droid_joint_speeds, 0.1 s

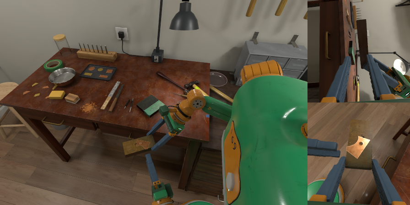R joints -24 14 9 138 -145 77 -24, 325 -154 83, 57 33 -76, 50 -86 0, 52. L joints -9 4 -26 74 -57 41 -42, 323 -86 63, 50 -86 -1, 0 -2 100, 32. Torso joints 796. Camera 234 168 644, 17 -67 -73, -97 -23 -2

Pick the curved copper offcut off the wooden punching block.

[0.00, 0.00, 0.00, 0.00, 0.00, 0.00, 0.00, 0.48, 0.07, -0.06, -0.05, -0.03, -0.04, -0.07, 0.04, 0.60, 0.000]
